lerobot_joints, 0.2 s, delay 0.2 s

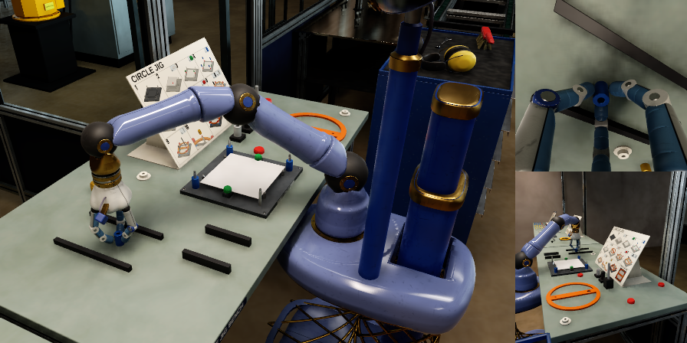R joints -25 49 40 57 -29 83 60, 482 403 28, 0 0 -100, 100 -3 0, 22, tips 0 -18 147, 17 10 146, -16 9 147. Torso joints 377. Base. Camera -185 1050 747, 36 -77 -53, -90 -43 0
{"j1.pos": -25.3, "j2.pos": 48.6, "j3.pos": 39.8, "j4.pos": 57.0, "j5.pos": -28.9, "j6.pos": 83.0, "j7.pos": 59.5, "grip.pos": 15, "thumb_x.pos": 0.0, "thumb_y.pos": -17.9, "thumb_z.pos": 146.6, "index_x.pos": 17.3, "index_y.pos": 10.1, "index_z.pos": 146.5, "middle_x.pos": -15.9, "middle_y.pos": 9.5, "middle_z.pos": 146.7, "t1.pos": 376.6, "forward.pos": 0.0, "left.pos": 0.0, "turn_left.pos": 0.0}

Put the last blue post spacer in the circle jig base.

{"j1.pos": -25.3, "j2.pos": 48.6, "j3.pos": 39.8, "j4.pos": 57.0, "j5.pos": -28.9, "j6.pos": 83.0, "j7.pos": 59.5, "grip.pos": 1, "thumb_x.pos": 0.0, "thumb_y.pos": -14.9, "thumb_z.pos": 146.6, "index_x.pos": 14.5, "index_y.pos": 8.1, "index_z.pos": 146.7, "middle_x.pos": -13.4, "middle_y.pos": 7.7, "middle_z.pos": 146.8, "t1.pos": 376.6, "forward.pos": 0.0, "left.pos": 0.1, "turn_left.pos": 0.0}
